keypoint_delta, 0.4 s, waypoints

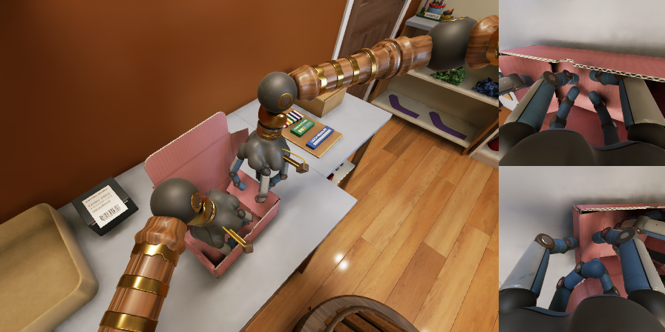R 18 546 378, -13 98 -15, -99 -14 -4, 47, tips 0 -25 179, 41 -1 179, 1 41 179, 25 0 113. L -51 593 282, 26 92 29, 10 28 -96, 34, tips 0 33 178, 21 0 179, 0 -20 180, -35 -2 179. Base. Camera 623, -1 77 64, 100 1 0

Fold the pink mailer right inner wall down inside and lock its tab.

R480510478532494542540515541t500503499i503500499m499501500r501500499 L499511499503502494501496511t500508503i500500500m500500500r486502504 B500500500
